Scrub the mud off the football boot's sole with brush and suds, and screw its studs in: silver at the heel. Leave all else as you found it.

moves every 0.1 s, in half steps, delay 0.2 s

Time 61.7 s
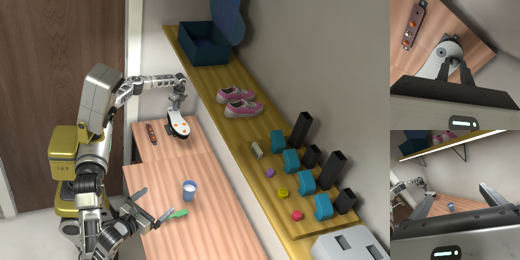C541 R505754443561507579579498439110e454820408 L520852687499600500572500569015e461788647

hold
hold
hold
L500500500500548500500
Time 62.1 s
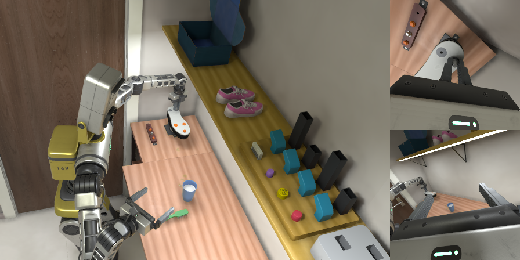C541 R505754443561507579579498439110e454820408 L520852687499600500572500569014e460788647

L500500500499594498500
L500500500499610498500
L500500500500610500500
L500500500500610500500e501494502
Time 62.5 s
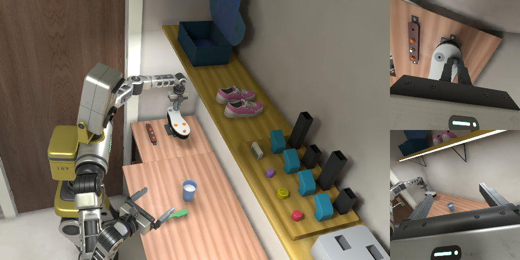C541 R505754443561507579579498439110e454820408 L520852687500600500598500520014e460788648

L500500500500612500500
L500500500500612500500
L500500500500610500500
L500500500500610500500
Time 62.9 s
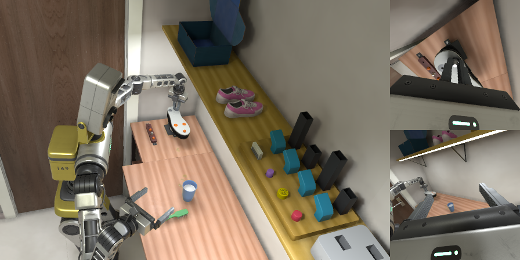C541 R505754443561507579579498439110e454820407 L520852687500600500581500441014e460788648

L500500500500612500500
L500500500500612500500
L500500500500610500500
L500500500501610502500
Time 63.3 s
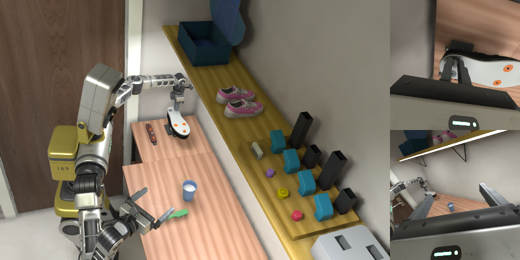C541 R505754443561507579579498439110e454820407 L520852687500600500510500401014e459788648

L502500499501612502500
L502500499501612502500
L500500500501612502500
L500500500500612500500
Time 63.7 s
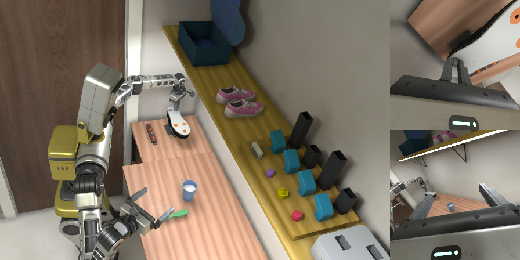C541 R505754443561507579579498439110e454820407 L520852687500600500433500426014e460788648

L500500500500610500500
L500500500501610502500
L502500499500606500500
L502500499500584500500
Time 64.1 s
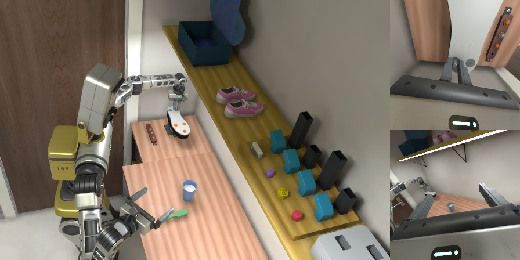C541 R505754443561507579579498439110e454820407 L520852687500600500400500500014e460788648

L500500500500558500510
L500500500500530500500
hold
L500500500
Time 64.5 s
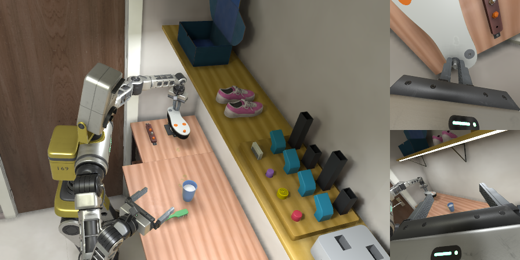C541 R505754443561507579579498439110e454820407 L520852687500600500411500545024e460789648

L500500500500492500500
L500500500500454500500
L500500500500412500500
L500500500500392500500e500492500
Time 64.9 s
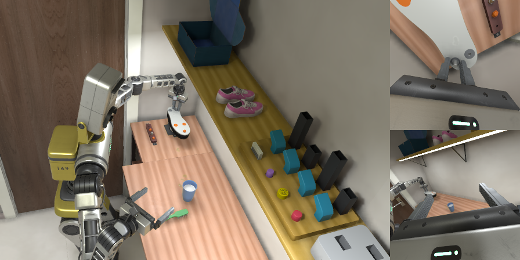C541 R505754443561507579579498439110e454820407 L520852687500600500405500532024e460789648

L500500500500388500500
L498500501500388500500
L500500500500390500500
L500500500500390500500
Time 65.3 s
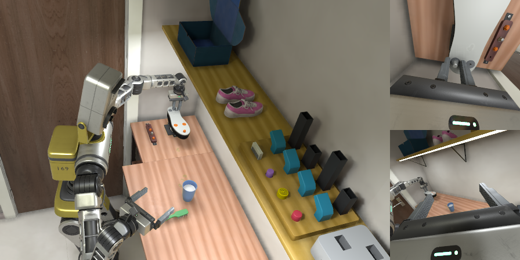C541 R505754443561507579579498439110e454820407 L520852687500600500412500452024e460788648

L500500500500388500500
L500500500500388500500
L500500500500390500500
L500500500500390500500
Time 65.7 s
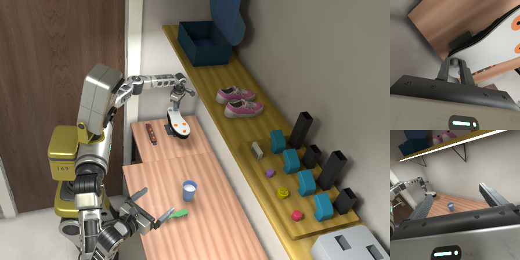C541 R505754443561507579579498439110e454820407 L520852687500600500477500403024e460788648

L500500500502388499500
L500500500502388499500
L500500500500390500500
L500500500500390500500
